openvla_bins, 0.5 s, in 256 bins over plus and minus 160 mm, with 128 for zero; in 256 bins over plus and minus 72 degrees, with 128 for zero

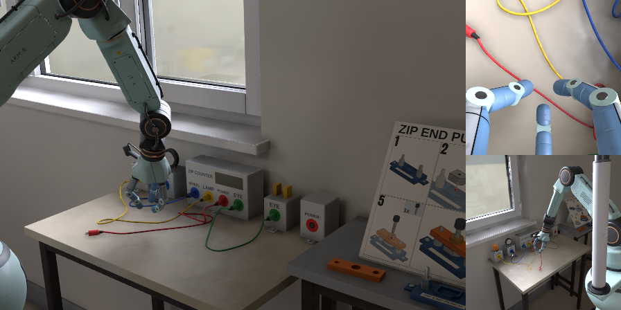R -214 123 1553, -14 82 55, 94 -7 34, 28, tips 0 -22 146, 19 11 146, -19 11 146. Base. Camera 653, -3 -95 -30

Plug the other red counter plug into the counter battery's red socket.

51 146 116 129 43 108 50 128 128 128 128 128 128 128 128 128 128 128 128
